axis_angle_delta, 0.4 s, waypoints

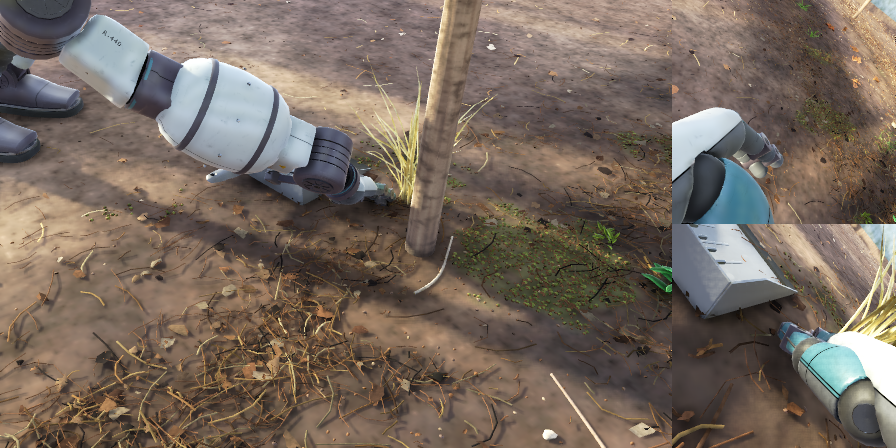R 786 -215 -17, 21 -4 -98, 29 96 2, 36, tips 72 128 92, 38 179 118, 6 190 125. L 761 236 359, 48 -74 -48, -67 -66 34, 119, tips 21 13 152, 30 -130 154, 6 -130 154. Camera 846 -1269 746, -8 82 -57, 99 14 7

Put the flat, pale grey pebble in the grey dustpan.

right position: -2.2 -4.6 -0.2; rotation: -0.01 0.01 -1.00 10.1; gripper: 3.5; thumb: 0.0 0.0 0.0; index: 0.0 -0.3 0.2; middle: 0.0 -0.1 0.2
left position: 0.0 0.0 0.0
